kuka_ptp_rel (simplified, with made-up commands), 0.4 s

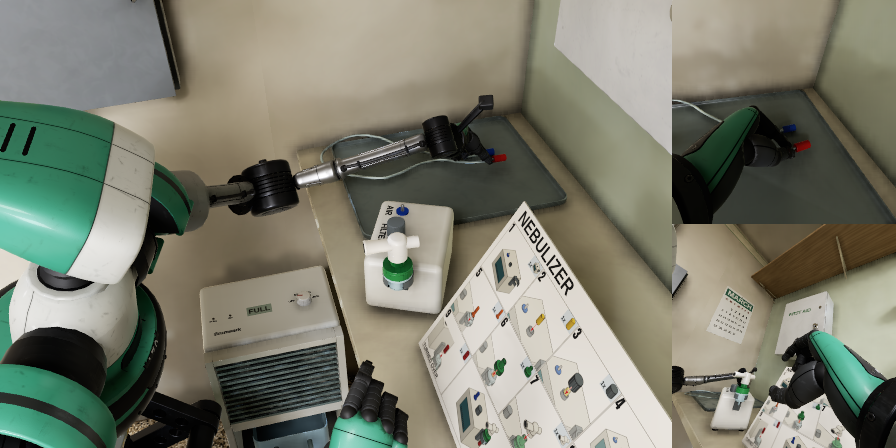R joints 21 42 4 120 140 -50 -46, 443 -128 223, 7 96 -26, 31 22 92, 29, tips 15 17 124, 15 77 125, 6 44 74, -10 40 66, -21 39 60. L joints 62 45 -22 64 3 -78 113, 677 601 43, 63 17 -76, 26 -97 0, 0, tips 17 -39 126, 17 -51 126, 7 -44 63, -10 -41 57, -22 -41 51. Torso joints 172. Base. Camera 487 -606 867, -9 77 -64, 100 6 -7

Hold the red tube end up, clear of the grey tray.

R: PTP_REL {A1 -0.06, A2 0.00, A3 0.07, A4 0.03, A5 0.02, A6 -0.03, A7 0.00}
L: PTP_REL {A1 -0.23, A2 0.53, A3 0.46, A4 1.41, A5 0.50, A6 -0.57, A7 -0.56}
L: SET_ring({ring_x 0.4, ring_y -1.9, ring_z -0.5})
